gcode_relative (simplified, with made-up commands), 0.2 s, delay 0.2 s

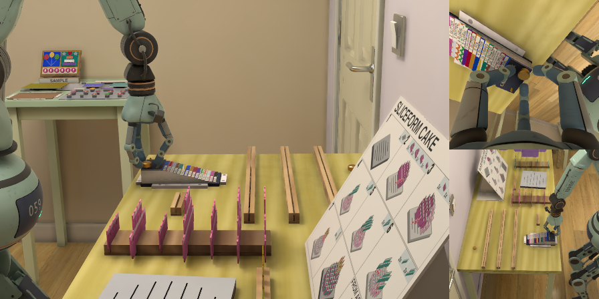R 294 74 61, 1 0 -100, -100 -3 -1, 35, tips 0 -25 146, 22 13 146, -22 12 147. Base. Camera 543 -1264 463, -5 96 -27, 100 5 -2

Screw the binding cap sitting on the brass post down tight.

G91 G1 X0.3 Y0.0 Z-2.6 A0.0 B0.0 C0.0 S26.4
M100 (thumb) 0.0 3.9 0.2
M100 (index) -2.1 -1.5 0.0
M100 (middle) 3.7 -2.0 0.0
